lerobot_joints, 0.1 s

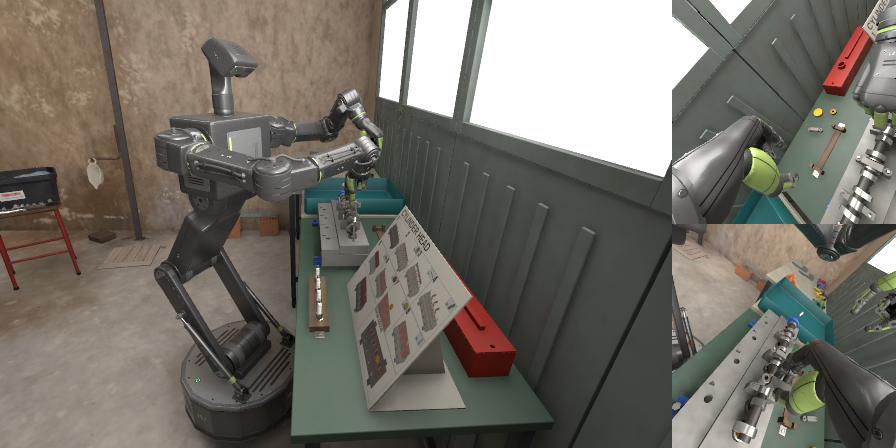R joints 84 2 -78 71 112 -76 -55, 422 137 1022, -2 3 -100, -50 86 3, 9, tips 14 33 124, 24 57 125, 6 57 125, -10 42 56, -22 42 51. L joints 66 76 -34 125 77 -94 43, 410 332 1136, 0 -1 -100, -100 -1 0, 20, tips 15 -22 124, 15 -71 126, 7 -43 74, -10 -40 66, -21 -39 59. Torso joints 446. Base. Camera 822 -855 1403, -38 83 -40, 90 43 3
{"right_j1.pos": 83.7, "right_j2.pos": 2.5, "right_j3.pos": -78.1, "right_j4.pos": 70.6, "right_j5.pos": 111.6, "right_j6.pos": -75.5, "right_j7.pos": -55.2, "right_grip.pos": 9, "right_thumb_x.pos": 14.4, "right_thumb_y.pos": 33.1, "right_thumb_z.pos": 124.1, "right_index_x.pos": 24.1, "right_index_y.pos": 56.5, "right_index_z.pos": 125.3, "right_middle_x.pos": 5.8, "right_middle_y.pos": 56.9, "right_middle_z.pos": 125.2, "right_ring_x.pos": -10.4, "right_ring_y.pos": 41.9, "right_ring_z.pos": 56.3, "right_little_x.pos": -21.7, "right_little_y.pos": 41.7, "right_little_z.pos": 51.3, "left_j1.pos": 65.9, "left_j2.pos": 76.0, "left_j3.pos": -34.0, "left_j4.pos": 125.2, "left_j5.pos": 77.1, "left_j6.pos": -93.5, "left_j7.pos": 42.7, "left_grip.pos": 21, "left_thumb_x.pos": 14.8, "left_thumb_y.pos": -22.2, "left_thumb_z.pos": 124.4, "left_index_x.pos": 14.7, "left_index_y.pos": -71.4, "left_index_z.pos": 125.8, "left_middle_x.pos": 6.6, "left_middle_y.pos": -43.3, "left_middle_z.pos": 73.6, "left_ring_x.pos": -9.8, "left_ring_y.pos": -40.1, "left_ring_z.pos": 66.3, "left_little_x.pos": -21.0, "left_little_y.pos": -39.4, "left_little_z.pos": 59.2, "t1.pos": 446.1, "forward.pos": 0.0, "left.pos": 0.0, "turn_left.pos": 0.0}

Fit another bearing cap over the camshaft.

{"right_j1.pos": 82.1, "right_j2.pos": 2.3, "right_j3.pos": -78.6, "right_j4.pos": 70.4, "right_j5.pos": 110.5, "right_j6.pos": -74.5, "right_j7.pos": -56.1, "right_grip.pos": 0, "right_thumb_x.pos": 16.1, "right_thumb_y.pos": 52.2, "right_thumb_z.pos": 117.2, "right_index_x.pos": 21.4, "right_index_y.pos": 47.1, "right_index_z.pos": 122.1, "right_middle_x.pos": 5.4, "right_middle_y.pos": 47.9, "right_middle_z.pos": 121.4, "right_ring_x.pos": -10.6, "right_ring_y.pos": 42.1, "right_ring_z.pos": 56.2, "right_little_x.pos": -21.3, "right_little_y.pos": 41.7, "right_little_z.pos": 51.2, "left_j1.pos": 66.0, "left_j2.pos": 75.8, "left_j3.pos": -34.0, "left_j4.pos": 125.3, "left_j5.pos": 77.1, "left_j6.pos": -93.7, "left_j7.pos": 42.8, "left_grip.pos": 21, "left_thumb_x.pos": 14.7, "left_thumb_y.pos": -22.3, "left_thumb_z.pos": 124.4, "left_index_x.pos": 14.5, "left_index_y.pos": -71.3, "left_index_z.pos": 125.8, "left_middle_x.pos": 6.5, "left_middle_y.pos": -43.7, "left_middle_z.pos": 73.1, "left_ring_x.pos": -9.9, "left_ring_y.pos": -39.9, "left_ring_z.pos": 65.7, "left_little_x.pos": -21.5, "left_little_y.pos": -39.3, "left_little_z.pos": 58.7, "t1.pos": 446.0, "forward.pos": 0.1, "left.pos": 0.0, "turn_left.pos": 0.0}
